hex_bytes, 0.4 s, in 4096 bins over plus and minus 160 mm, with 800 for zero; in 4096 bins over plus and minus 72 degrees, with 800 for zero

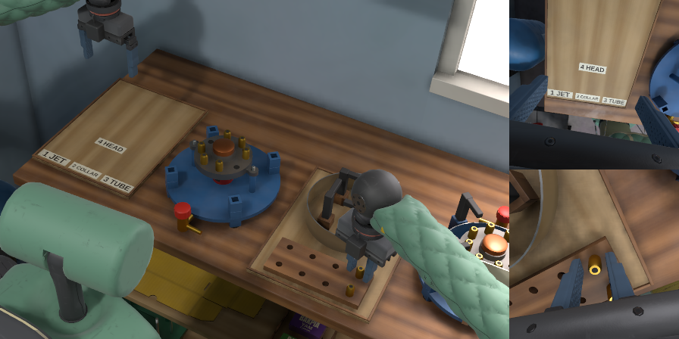R 252 1149 944, 0 100 0, 73 0 -69, 29. L -268 965 1347, 0 100 0, 86 0 -52, 110. Camera 1188, 3 69 73, 100 -4 0

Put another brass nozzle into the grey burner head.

80580D7C5800800800FF2800800800800800800000
